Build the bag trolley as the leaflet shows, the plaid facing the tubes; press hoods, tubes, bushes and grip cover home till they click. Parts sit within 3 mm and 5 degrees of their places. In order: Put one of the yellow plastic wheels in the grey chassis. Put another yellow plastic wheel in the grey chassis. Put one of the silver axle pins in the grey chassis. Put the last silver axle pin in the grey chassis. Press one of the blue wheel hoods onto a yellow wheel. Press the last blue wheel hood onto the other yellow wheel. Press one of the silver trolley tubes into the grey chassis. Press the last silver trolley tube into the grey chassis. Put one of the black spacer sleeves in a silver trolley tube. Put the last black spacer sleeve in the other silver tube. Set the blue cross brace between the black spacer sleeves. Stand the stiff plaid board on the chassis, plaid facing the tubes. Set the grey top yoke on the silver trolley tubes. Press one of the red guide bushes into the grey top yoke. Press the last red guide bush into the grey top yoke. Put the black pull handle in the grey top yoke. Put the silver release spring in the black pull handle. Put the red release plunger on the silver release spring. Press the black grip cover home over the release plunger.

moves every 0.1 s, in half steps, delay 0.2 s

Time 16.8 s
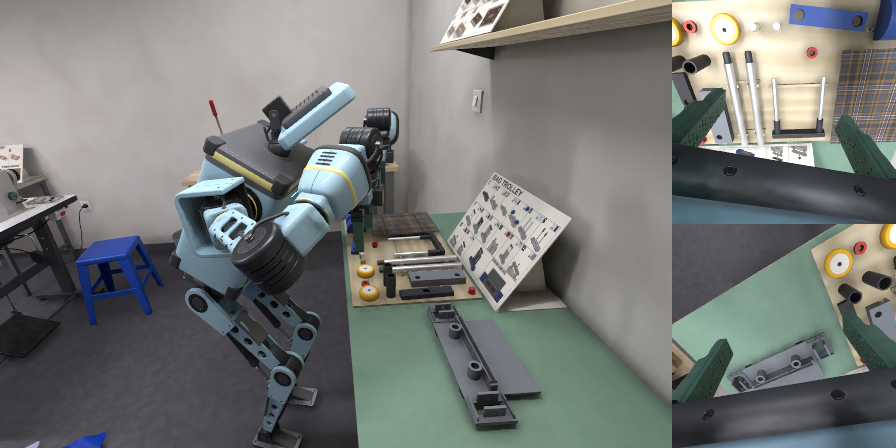C524 R509591431499600500524500597110e466570378 L530590523500600500525500597110e535570591

hold
R503504498500502500500 L500502504500496500500
R511508495500508500500e496496498 L499504510500490500500e495490518
R523518488500516500500e491488496 L497510521501478502500e489480535
R535528480500522500500e488484496 L494514532499466503500e478472552
R549538473500530500500e492480498 L492518543500456504500e470468569
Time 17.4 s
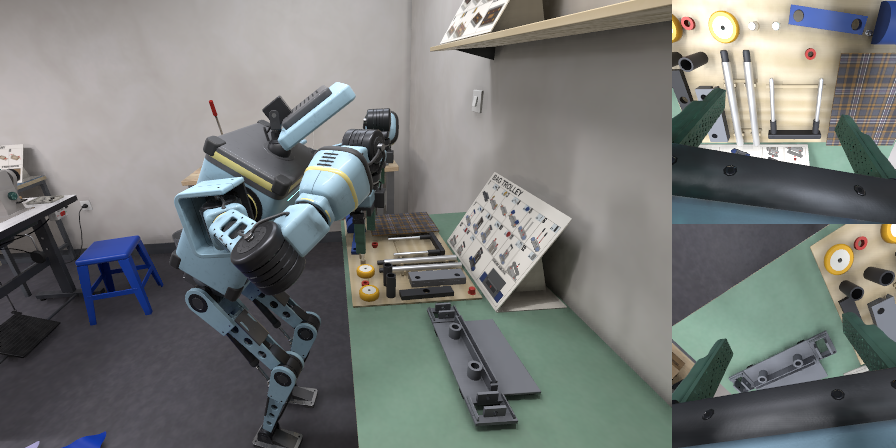C524 R510593430499600500528500596110e465570378 L530591525499600500519500598110e535570593

R561544469500538500460e501488502 L491522553500446504500e460462575
R566550465499544498460e510504505 L492524558499440506500e457476577
R568554466499544498460 L492524558499440506500e460496571
R570554465499544498460 L490524559499438506500
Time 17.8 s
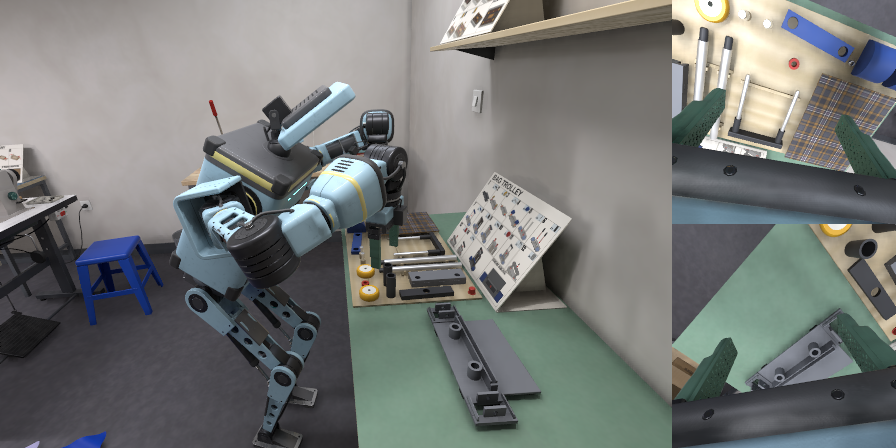C524 R522601424499600500551500586093e464566378 L528595535497600500483499599110e529562607

R569554463501544497500 L489524557498438508500
R567556464501544497500 L492526558498438508500
R570554465499546498500 L492524558498440508500
R570554465500546500500 L491524556498440508500
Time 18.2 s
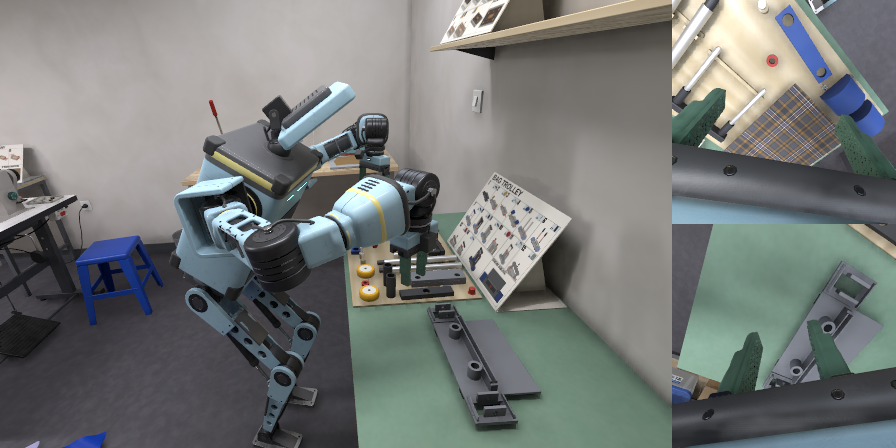C524 R536613416500600500577500564046e469570380 L526601548493600496440499580110e520564622

R568554466500544500500 L492524555498438508500
R568554466499544498500 L491524553496440509500
R567552467499542498500e538516537 L491524553495440510500
R562550470501540497500 L491524556495440510500
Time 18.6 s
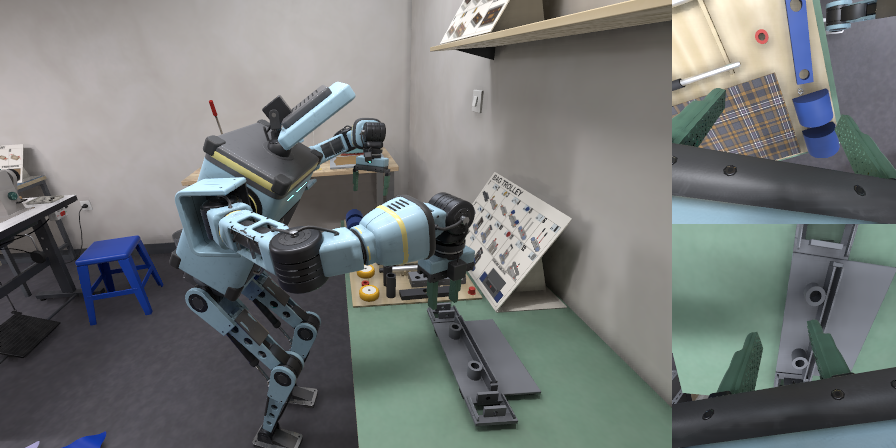C524 R551625408499600500594501535046e477575386 L525606560490599490411495544110e508569635

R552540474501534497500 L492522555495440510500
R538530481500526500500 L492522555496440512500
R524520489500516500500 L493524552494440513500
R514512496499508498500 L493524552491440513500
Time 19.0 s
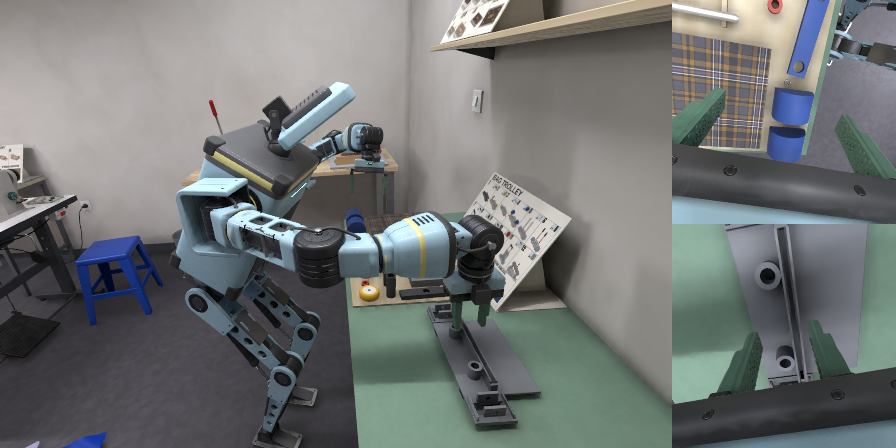C524 R563635401500600500600500507046e486579394 L523612572489598482401488500110e492575646

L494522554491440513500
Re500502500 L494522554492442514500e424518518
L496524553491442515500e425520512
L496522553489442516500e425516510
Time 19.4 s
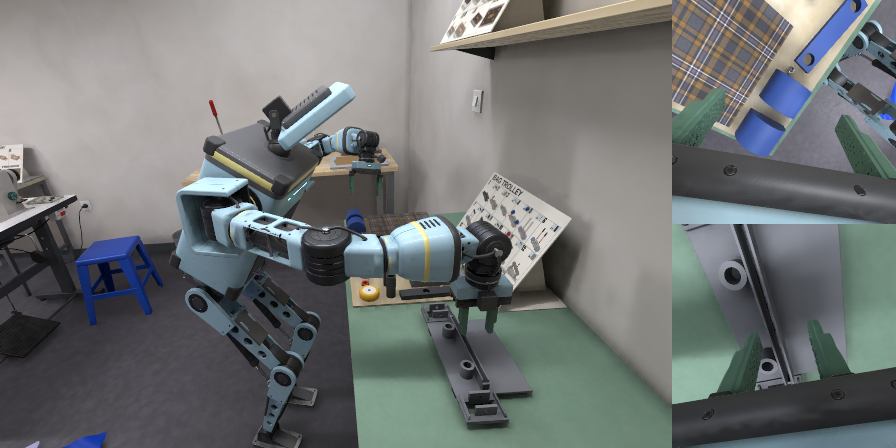C524 R566637400500600500600500502046e489581398 L521617584490595471413478457110e474578653

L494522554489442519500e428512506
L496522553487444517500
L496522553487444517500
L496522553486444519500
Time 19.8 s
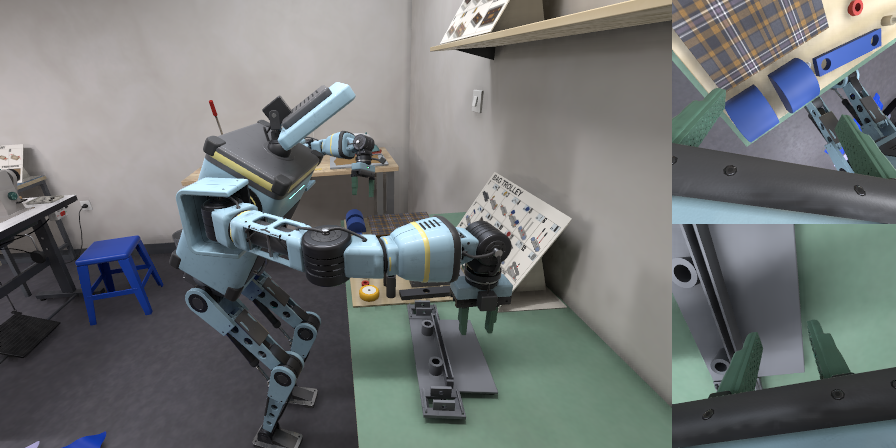C524 R566637400500600500600500502046e489581398 L520622596493591459443463426110e458582655

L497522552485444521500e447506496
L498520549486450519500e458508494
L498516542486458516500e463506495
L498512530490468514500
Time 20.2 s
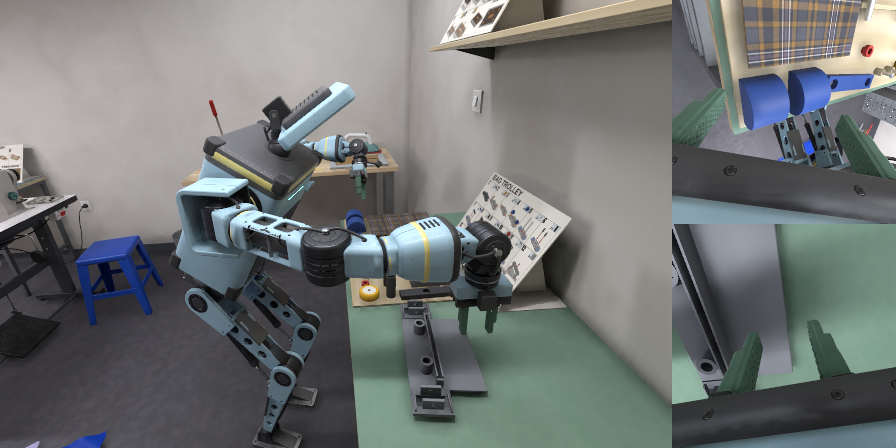C524 R566637400500600500600500502046e489581398 L519627608500585448485449416110e445583654

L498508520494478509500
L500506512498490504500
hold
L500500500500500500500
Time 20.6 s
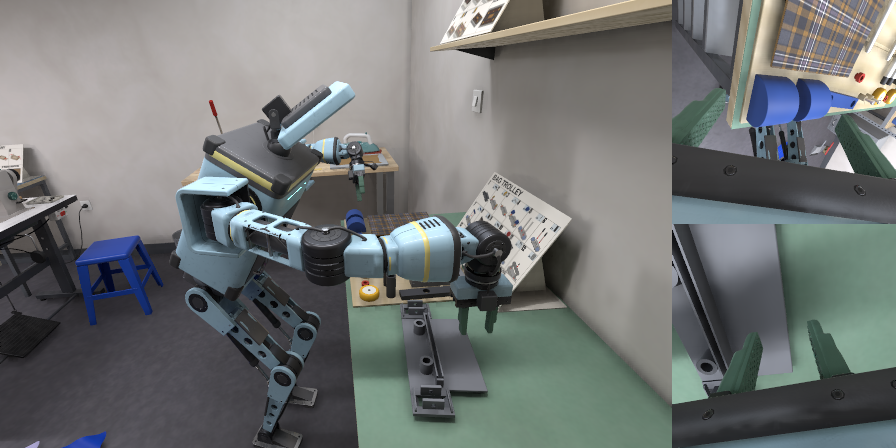C524 R566637400500600500600500502046e489581398 L518629614505582443507442419110e439583654

hold
R500500500500500500486
R493502500500502500500
R482506502
R464514504500504500500
R447520506500508500500
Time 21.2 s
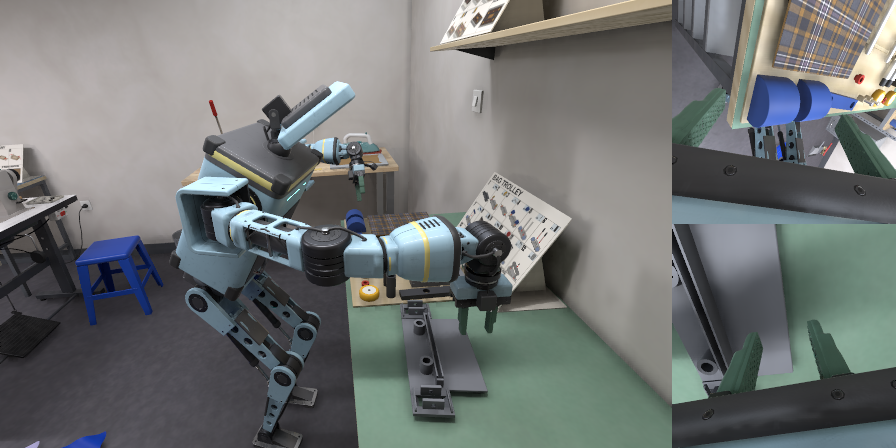C524 R565637400500600500600500501046e489581397 L518629614505582443508442419110e438583653

R438522506500510500500e444506446
R436524508503510501500e448504452
R442526509503508501500
R450528508500506500500
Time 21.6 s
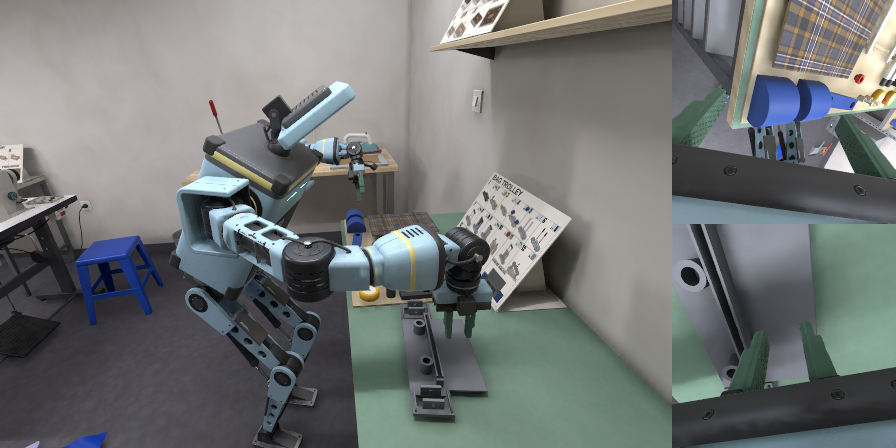C524 R555641401500600499600499496032e480583388 L518629614505582443508442419110e438584653

R465532505500504500500
R484534501501502502500
R491540501
R493540500500500504469
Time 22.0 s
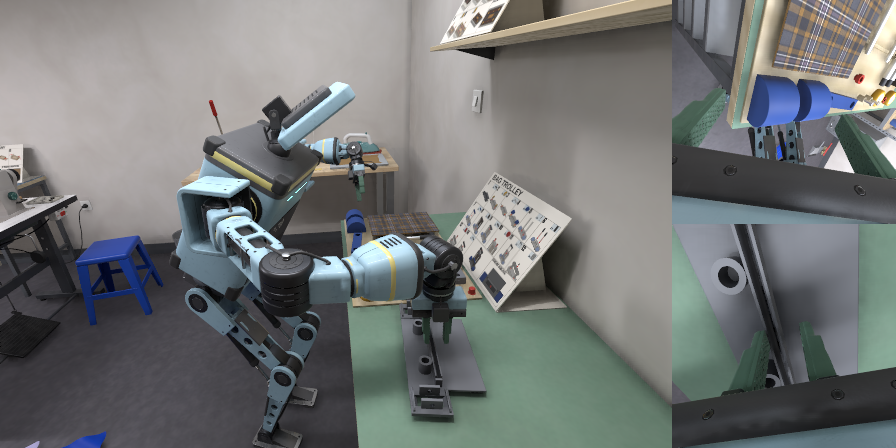C524 R545645403502600500600498491030e471584381 L518629614506582443508442419110e438584653

hold
R493540500
hold
hold
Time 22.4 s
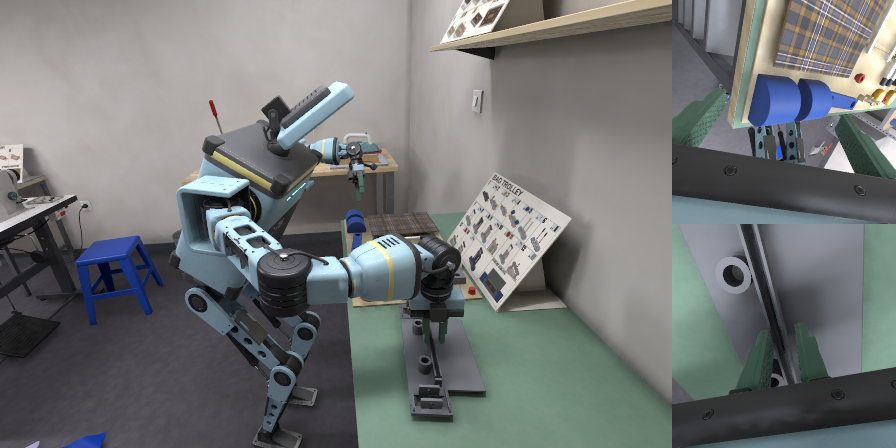C524 R543645403501600500600499491016e471585381 L518629615506582443507442419110e438584653

R505540497501500502500
hold
hold
R505528497
R505514497
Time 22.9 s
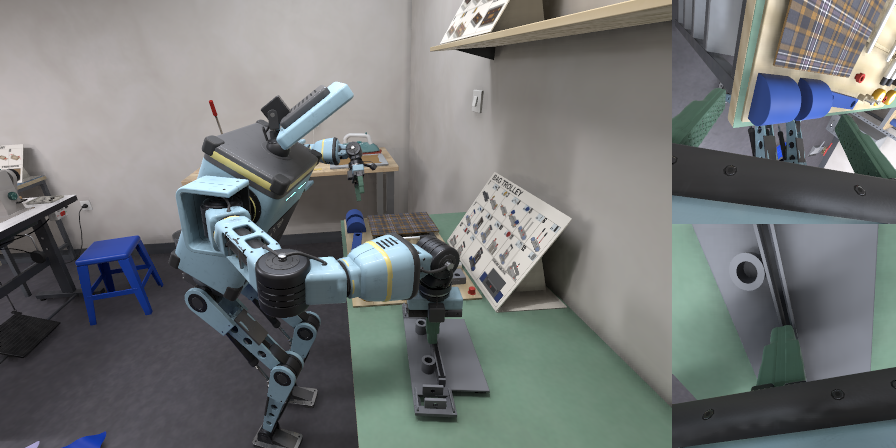C524 R543645403501600500600500491000e471585381 L518629615506582443507442419110e438584653

R505490497
R506468498
R503456501
R500464500
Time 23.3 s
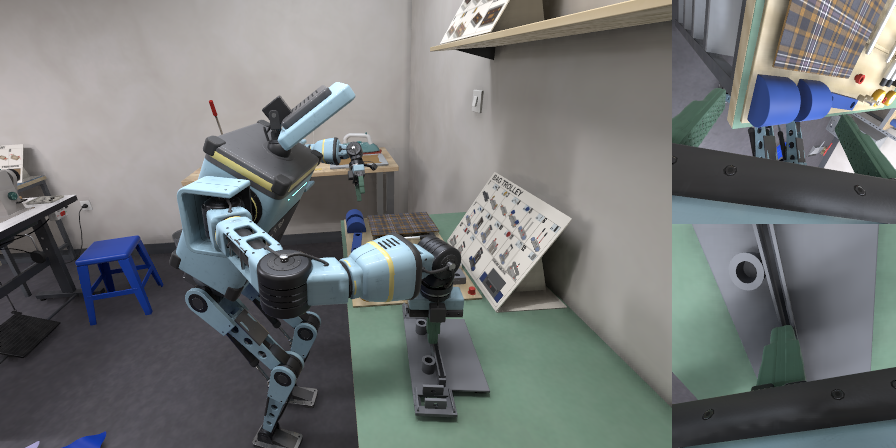C524 R543645403500600500600501491000e471585381 L518629614505582443508442419110e438584653

R500482500
hold
hold
hold
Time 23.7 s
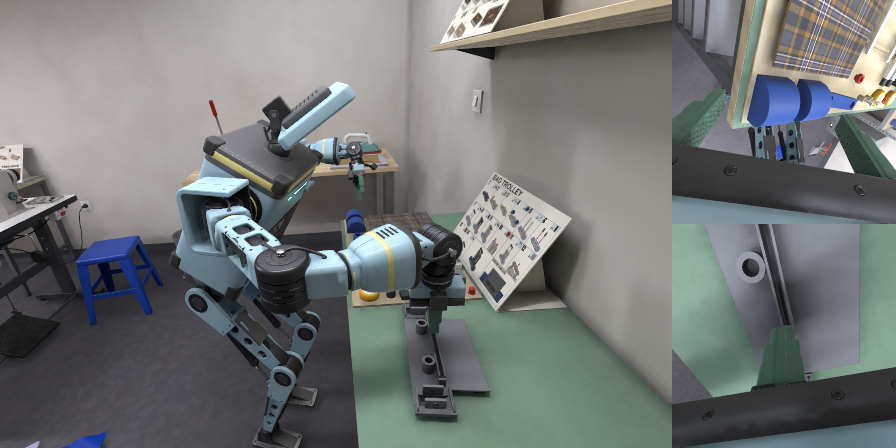C524 R544637403500600500600500491000e470582381 L518629614505582443508442419110e438584653

R500494500 L500496500e501466502
R502480499e500514504 L500482500e503408501
R502462499e501528509 L500466500e508374497
R500456500500500500500e501524513 L500454500500498500500e510372494
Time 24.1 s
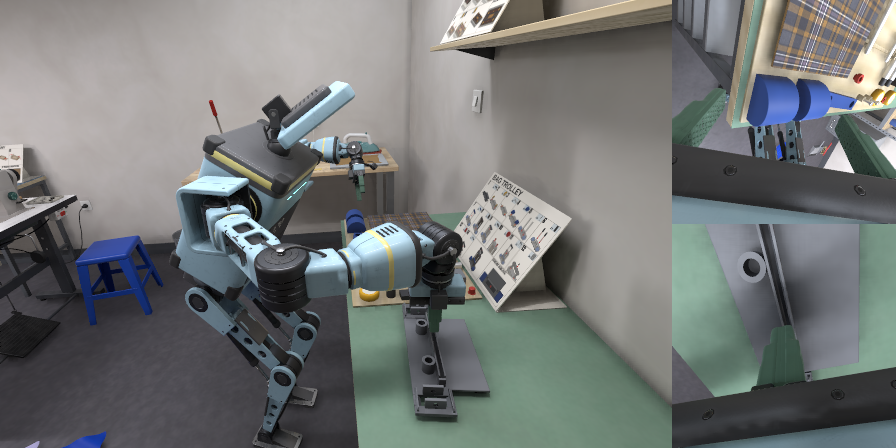C524 R544636403500600500600500491000e470581381 L518628614506582443508442419110e438581654

R500454500e500504514 L500454500e510390494
R498462501e501496516 L499462503e513406494
R500464500e502496518 L499464503e515408493
R498472501e502504522 L498468501e519412493
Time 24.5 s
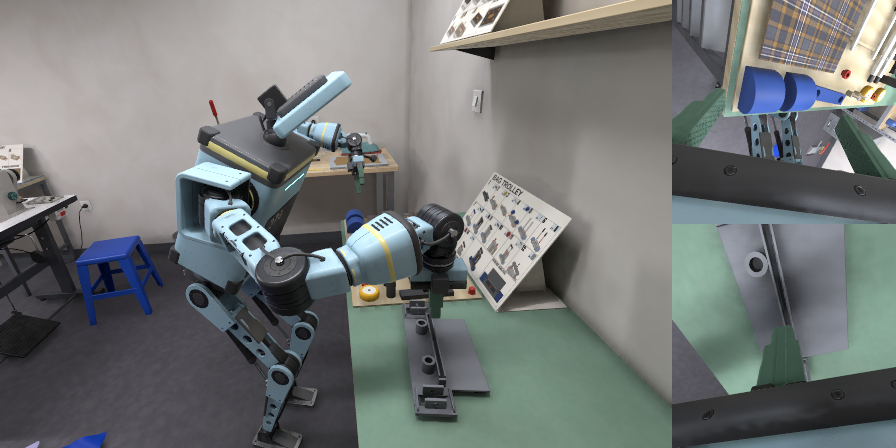C524 R544626403501600500600499491000e471585383 L518618614506582443508442419110e440555653

Re500510526 L498480501e525422494
R498502501501500502500e501518521 L498496501501500502500e520450494
Re502516511 Le511482495
hold
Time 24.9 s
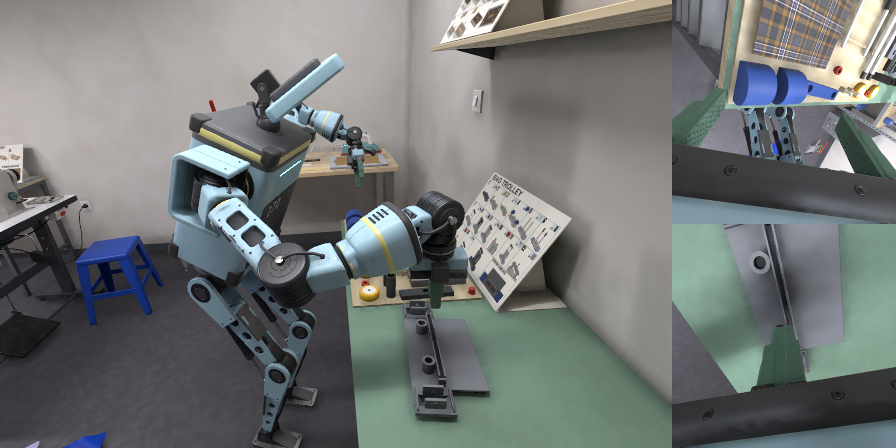C524 R544620403501600500600499491000e471585388 L518613614506582443507442419110e445536651

hold
R500498500
R499500503499498498500
R495502510496494498500e494496494
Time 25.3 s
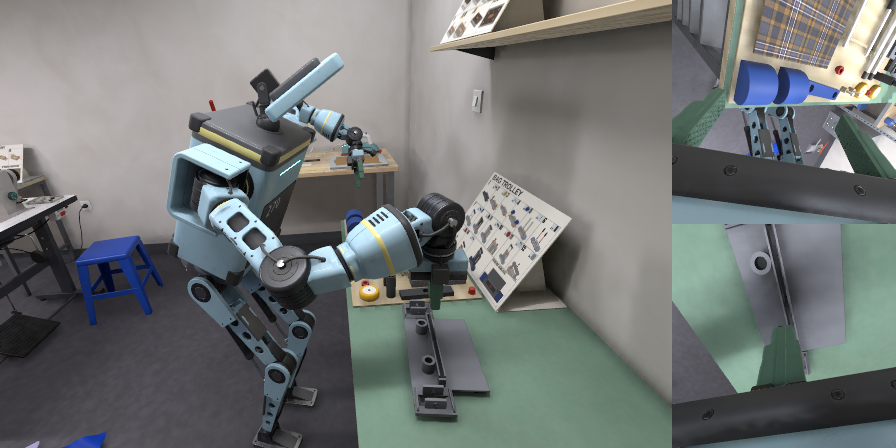C524 R544621403500600501600500491000e471587389 L518613614505582443508443419110e446534651

R489506524492488495500e488494489
R484508539489480490500e483498485
R478512554487472487500
R471512566483464485500
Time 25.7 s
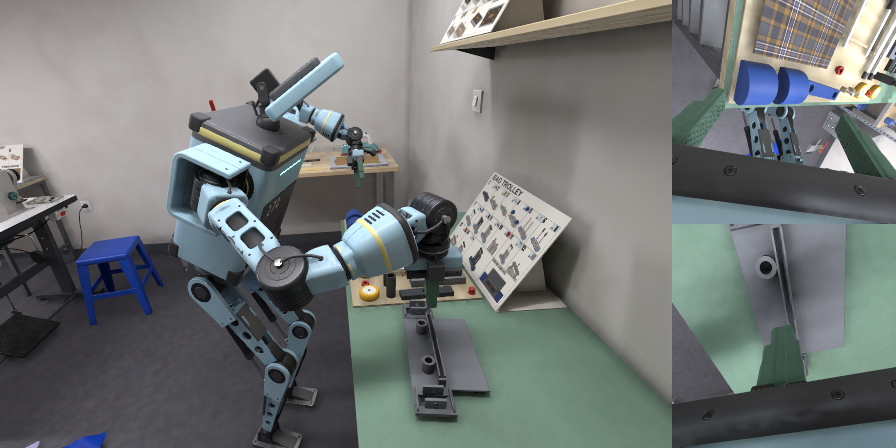C524 R542622407503600496600496498000e470587388 L518613614505582443508443418110e446534651

R467512575482460483500
R467512578482460483500
R468510580481458481540
R469508581479458482540
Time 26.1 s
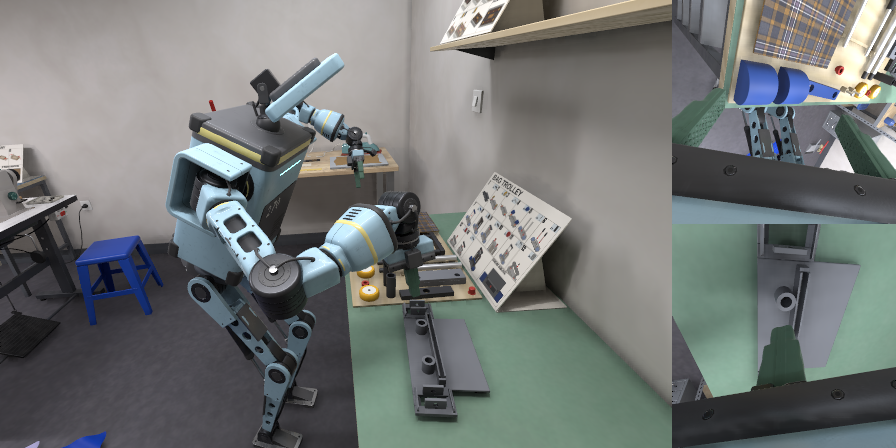C524 R536625422518597487595486527000e466590386 L518613614505582443508443419110e446534651

R469510581479460482540e511510514
R467510583481458481540
R467510583481458481540
R467512583480458484528
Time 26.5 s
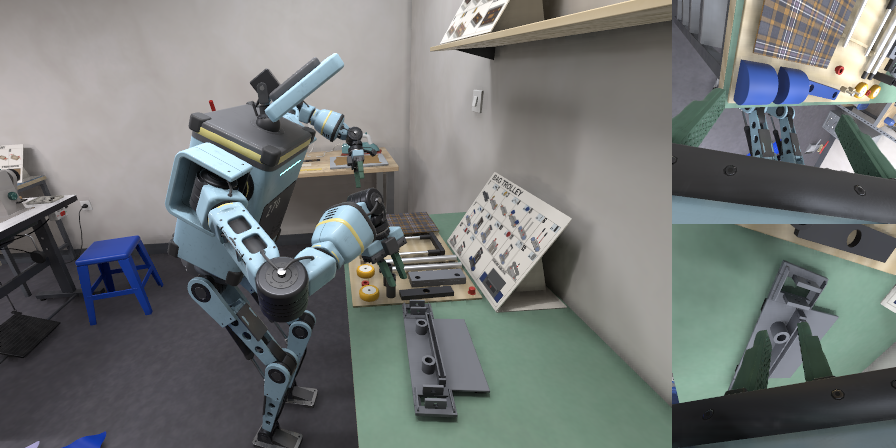C524 R529627440537591481579480558034e467593388 L518613614505582443508443419110e446534651

R469514581479460482500
R468516584479460482500e531518537
R467520585481458481500e531516542
R467522583481460481500e529518546
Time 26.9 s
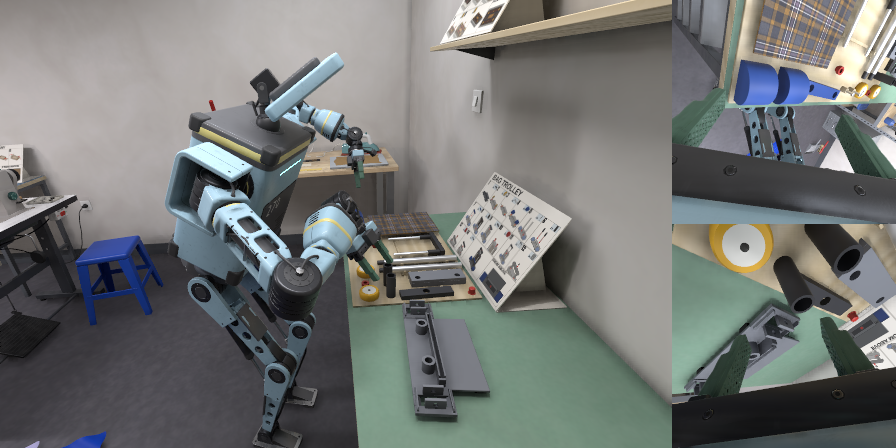C524 R521630458554582482554482582070e472597394 L518613614505582443508443418110e446534651

R466528584480460484500e529522553
R467532583480460484500e527520554
R470534579483462485500e523520552
R474530567486468485500e520518546
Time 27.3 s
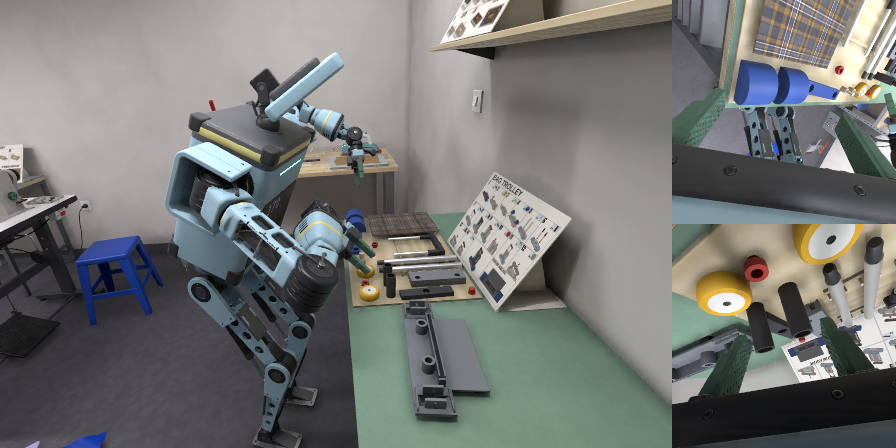C524 R514635477569572490524490597070e479601405 L518613614505582443508443418110e446534651

R480526551488476489500e515514538
R485518533493484493500e509508525
R491510520496490498500
hold
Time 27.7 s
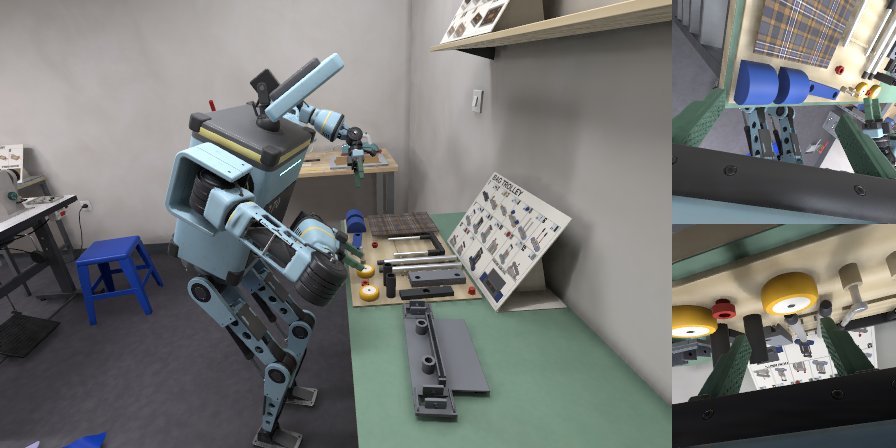C524 R509641490577564499502499600070e483605415 L518613614505582443508443418110e446534651

hold
hold
R503510501
R506522501500498500500
R508534502
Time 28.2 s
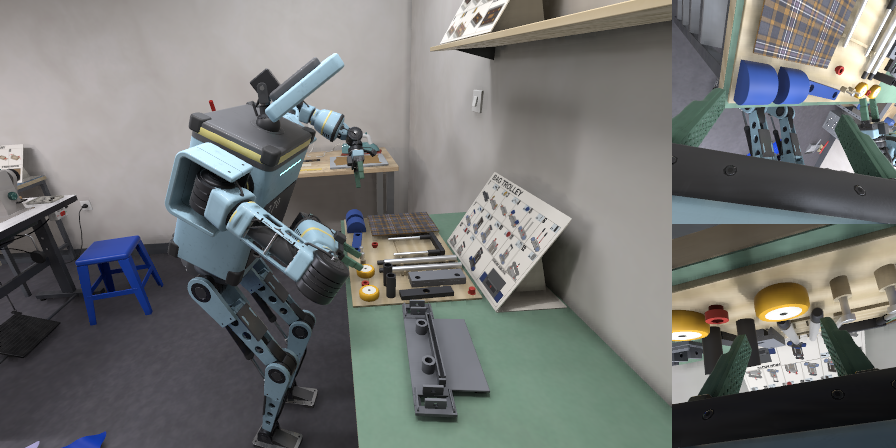C524 R508642492577563501499500600070e484605417 L518613614505582443508443419110e446534651

R511538502499498503500
R510534501
R507524500e499500498
R504512500
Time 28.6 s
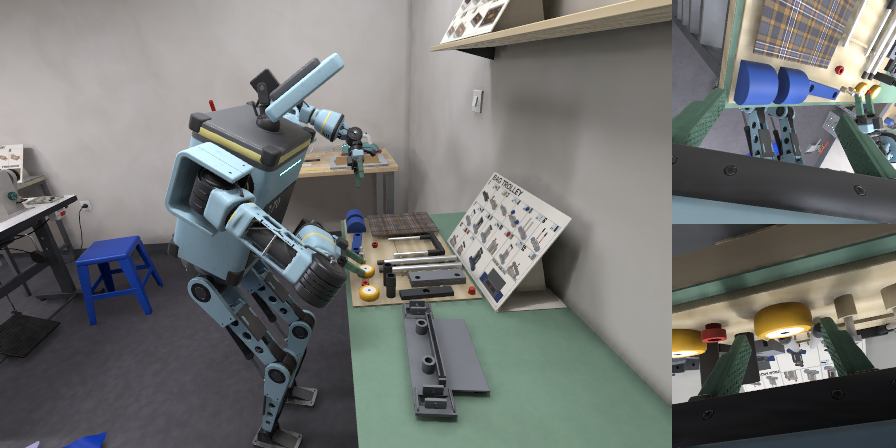C524 R510649492577564501498501600070e482607416 L518613614505582443508443418110e446534651

hold
hold
R500500500500500500460
R500500500500500500460
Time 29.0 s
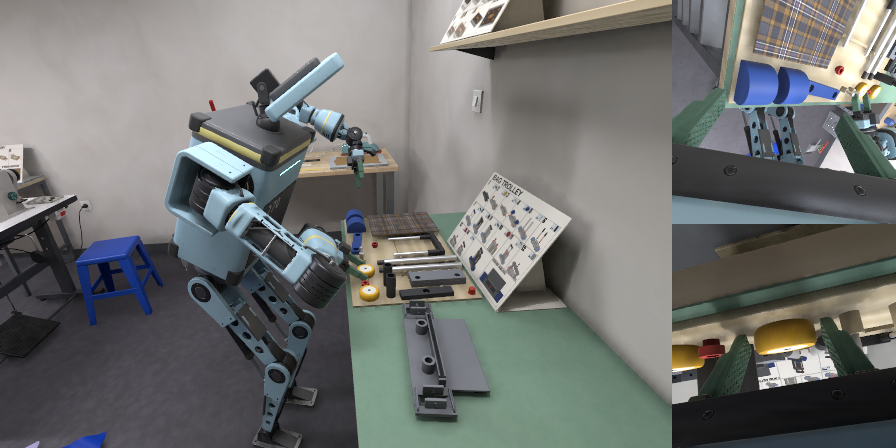C524 R511652492577564501497501600070e482607416 L518613614505582443508443418110e446534651

R500500500500500500460
R500500500500500500490
R500500500500500500490
R500500500500500500490
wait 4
R500486500
R498474497504502502500
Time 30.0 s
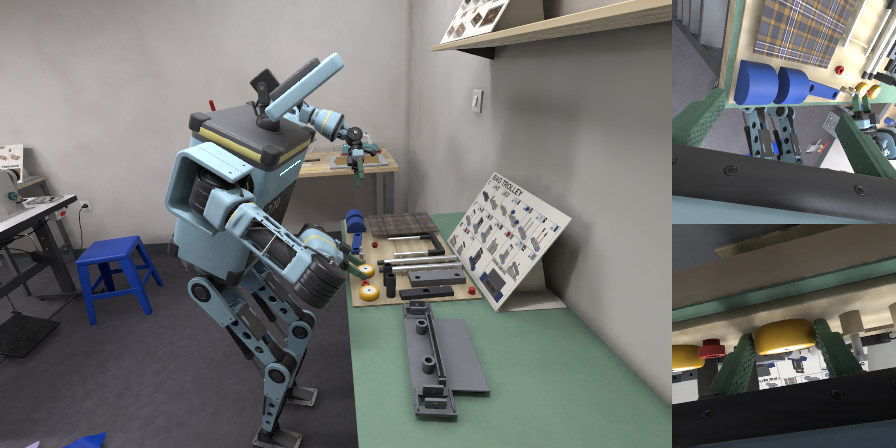C524 R511652492577564501497501600058e482607416 L518613614505582443508443419110e446534651

R494468483511510510500
R491466468519520519500
R491462456528528525500e480488454
R491460449531534530500e475482445
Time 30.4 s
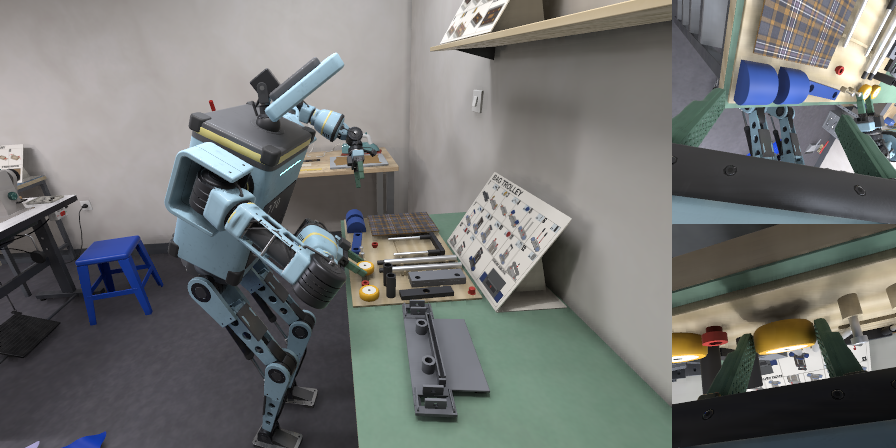C524 R511647491575567502501497600058e482606414 L518613614505582443508443419110e446534651

R494458447532536532500e468482442
R499458446535536532500e465480442
R506462446536536534500e463478443
R512462448536536534500e463474445
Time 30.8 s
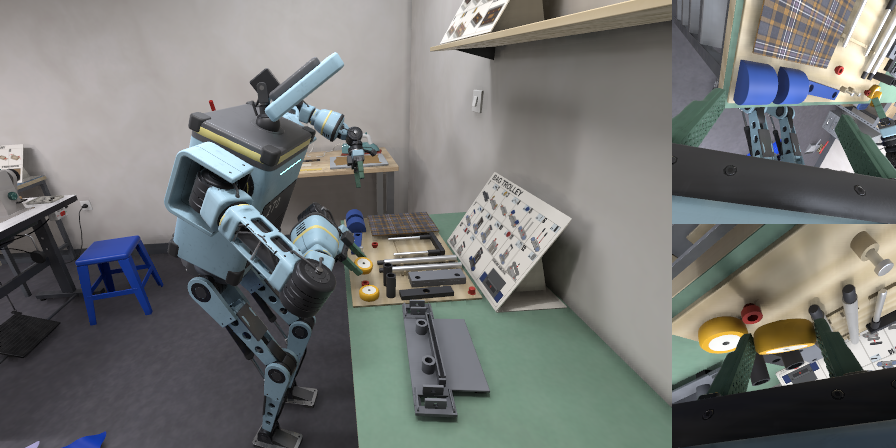C524 R509638480559581502527478594058e476603403 L518613614505582443508443419110e446534651

R517464449535536532500
R520470449535536532500
R527476450536536534500
R533482451536536534500
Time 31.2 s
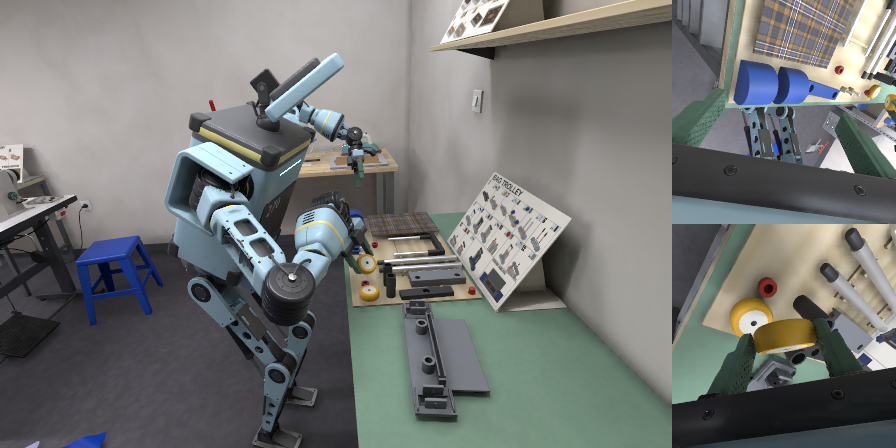C524 R511630468539591512558466573058e467598391 L518613614505582443508443419110e446534651

R540488451536536534500
R545494452535536532500
R551502453535534532500
R552510455534534531500
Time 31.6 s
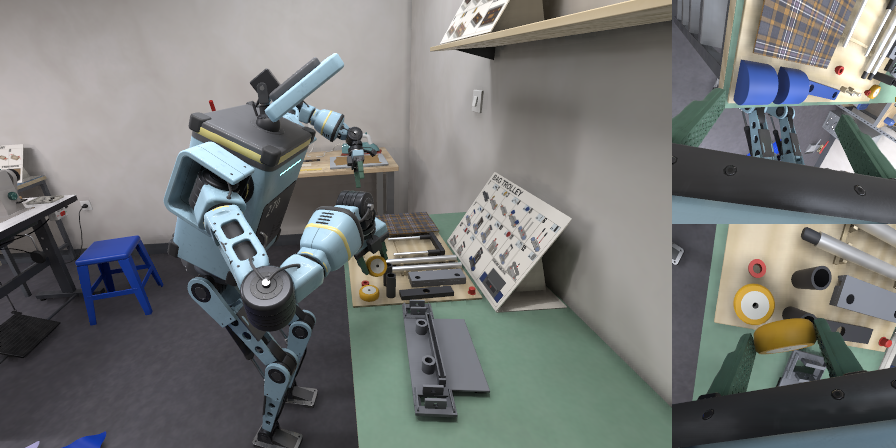C524 R518626457520593529584468544058e460595385 L518613614505582443508443419110e446534651

R557518456531534530500
R560526460530532528500
R556528465526528526500
R547526473522522519500e520506516
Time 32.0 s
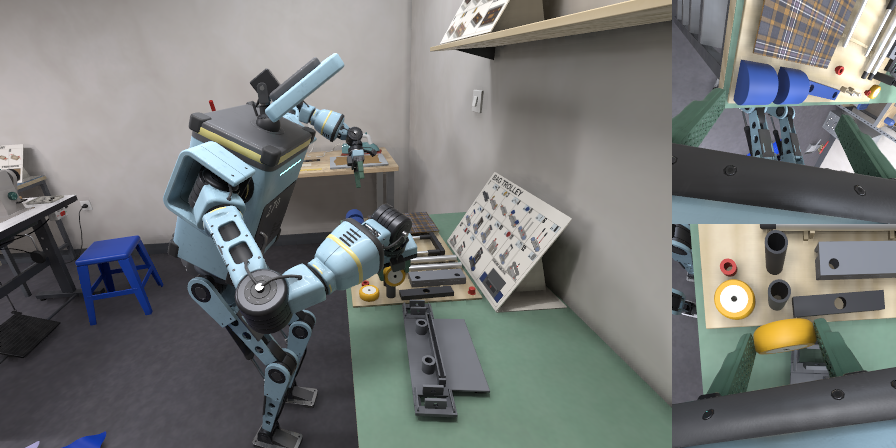C524 R530628447509587549598483513058e459597385 L518613614505582443508443418110e446534651

R533520481513516513500
R520512487507510507500
R510506494
hold
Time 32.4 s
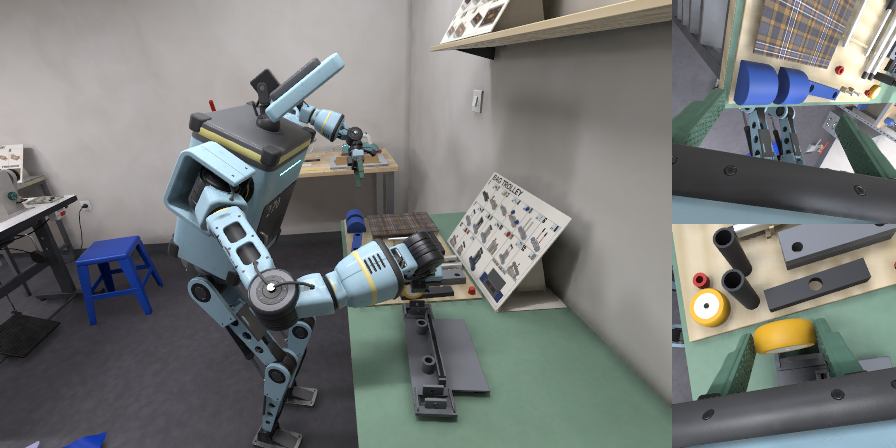C524 R540633441505579562600498494058e464599389 L518613614505582443508443418110e446534651

R498500501500500500500
hold
R500500500
R508504497501502502500
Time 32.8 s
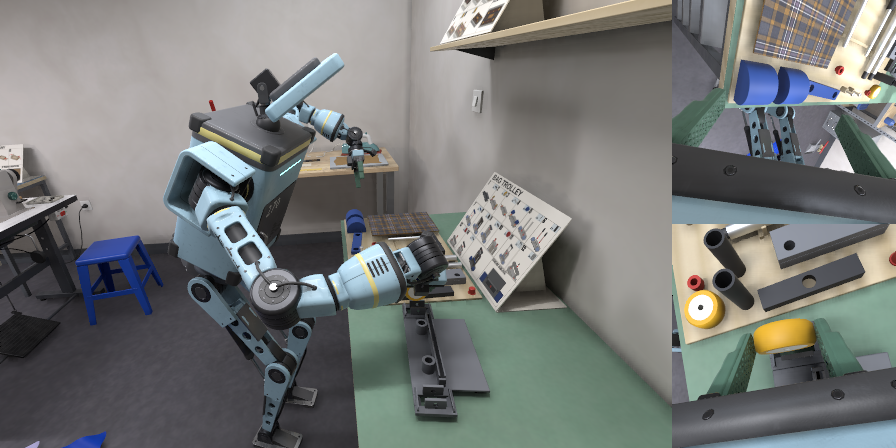C524 R541634440505578563600500492058e464599389 L518613614505582443508443418110e446534651

R513510499
R509518499
R503528498
R500540500
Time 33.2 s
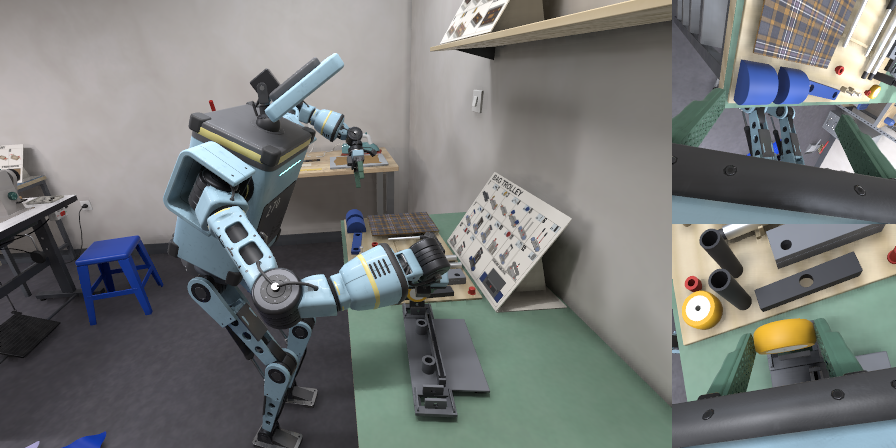C524 R543635440505577563600501491058e465599390 L518613614505582443508443418110e446534651

R500548500
R500542500
R500530500500502500500
R500514500
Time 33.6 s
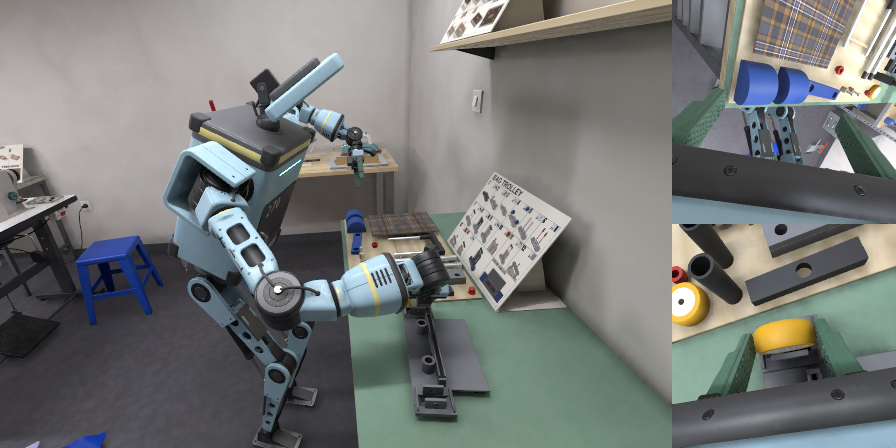C524 R543643440505578563600500491058e465602392 L518613614505582443508443418110e446534651

hold
hold
R500502500501500502514
R500502500501500502510
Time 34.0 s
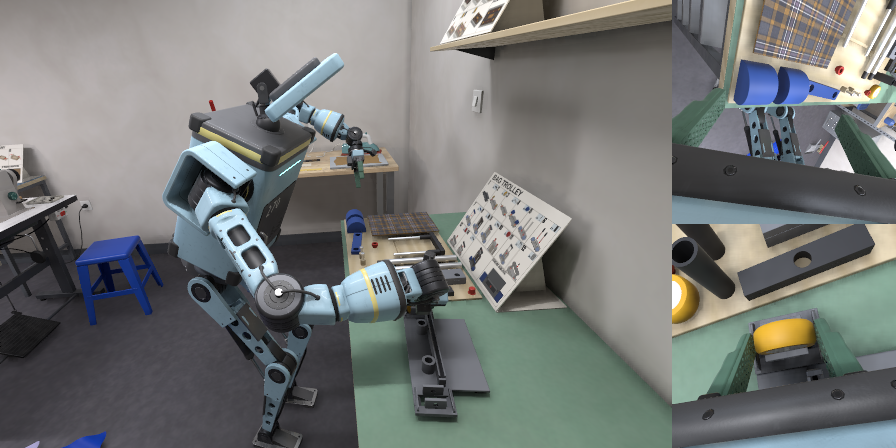C524 R543647440506577563600500490058e464604393 L518613614505582443508443419110e446534651

R500502500
hold
hold
hold
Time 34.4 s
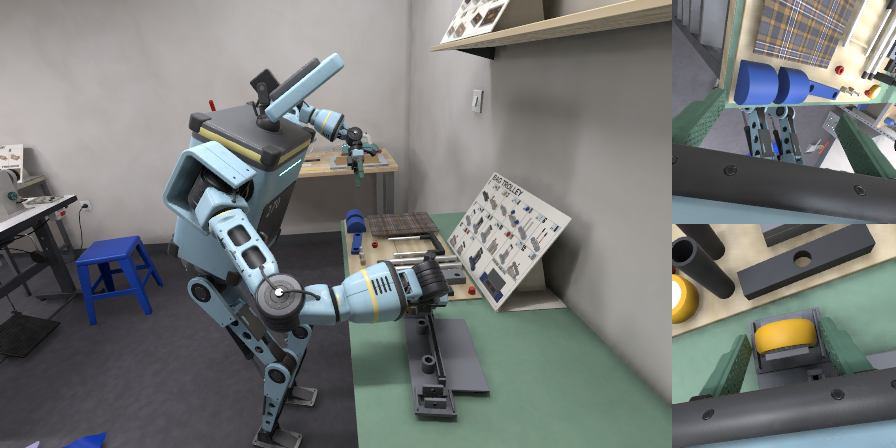C524 R543648440505577563600501490069e465604393 L518613614505582443508443418110e446534651

R499490491
R498478482499498498500
R496468479497496495500
R493466481496492490500
R487470491493480481500
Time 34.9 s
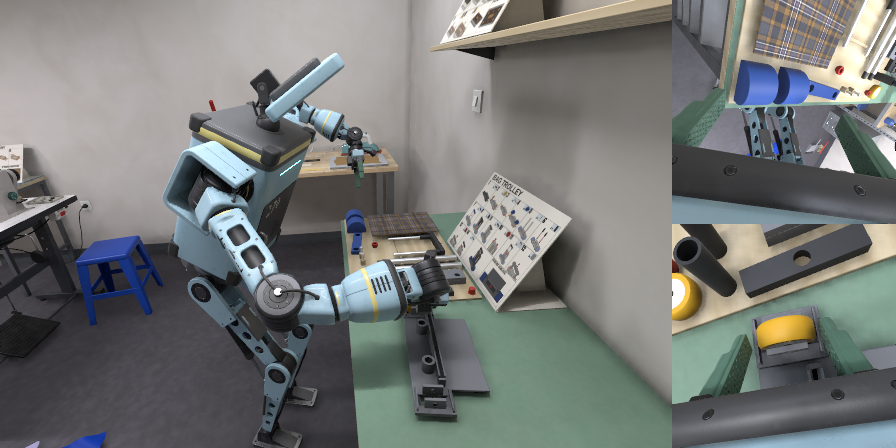C524 R543645438505577563600500491068e464603392 L518613614505582443508443419110e446534651

R482478505489470471500
R478482514485462465500
R475482516483458459500
R473482517484456456500
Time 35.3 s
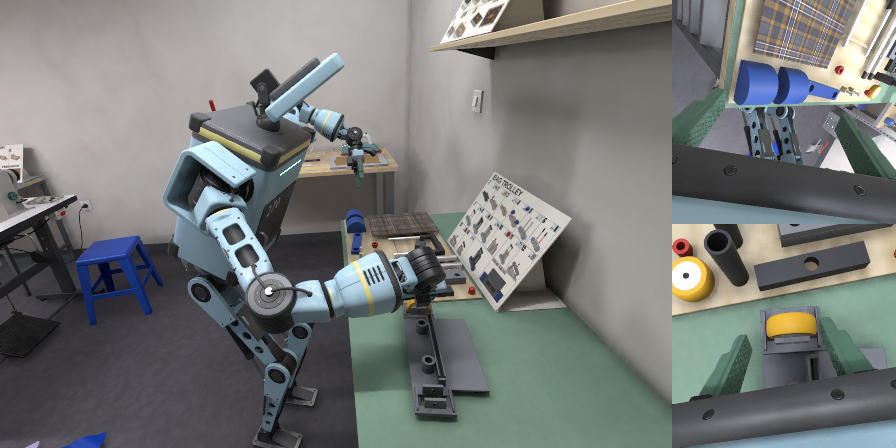C524 R540639436508580559599486505068e461601388 L518613614505582443508443419110e446534651

R473486517484454456500e470490479
R473488517482454457500
R473490517482454457500
R474494519483454454500
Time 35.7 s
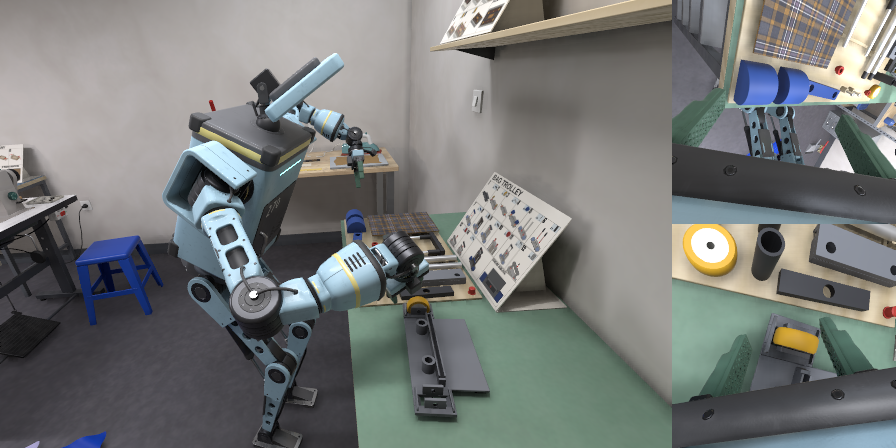C524 R534635440516584553582459540068e455599384 L518613614505582443508442419110e446534651

R476496518483454454500
R474498519482454457500
R472500520482454457500
R472504520483454454500
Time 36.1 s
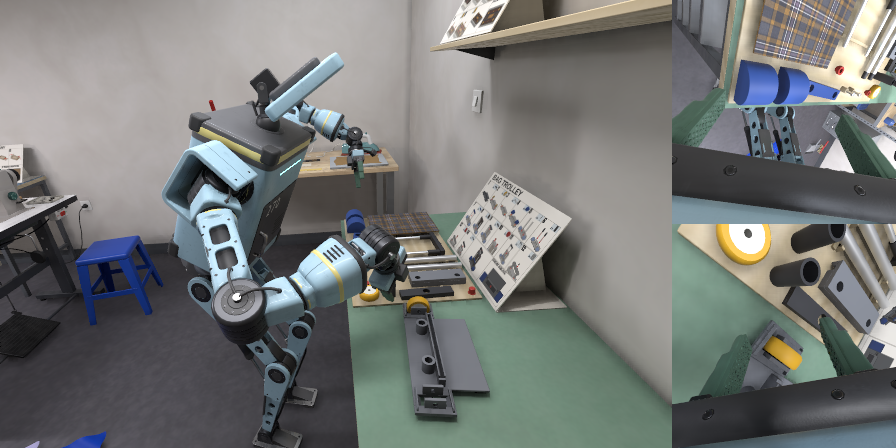C524 R528634444527583548545445570068e448599380 L518613614505582443508443419110e446534651

R474506519483454454500
R475508521482456457500
R473512522484456456500
R472514520484454456500
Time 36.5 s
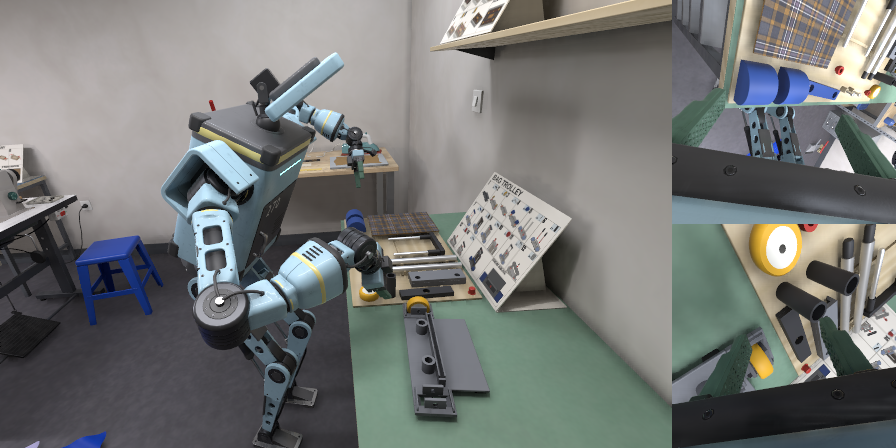C524 R522634448538579549498448586068e440598378 L518613614505582443508443419110e446534651

R472516520482454457500
R473520522482456457500e473492491
R473522522482458457500
R476520518485462462500
